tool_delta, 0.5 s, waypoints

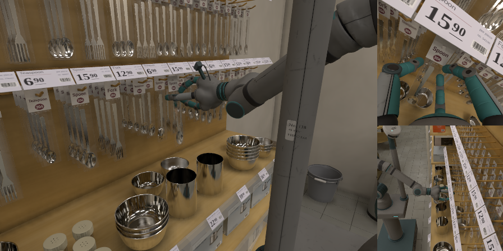R -31 150 833, -74 17 65, 66 0 75, 40, tips 0 -56 182, 15 8 178, -14 8 178. Camera 552, 0 31 95, 100 1 0

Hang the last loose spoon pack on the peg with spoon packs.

R510500505500499500485t500513498i499492498m502492497
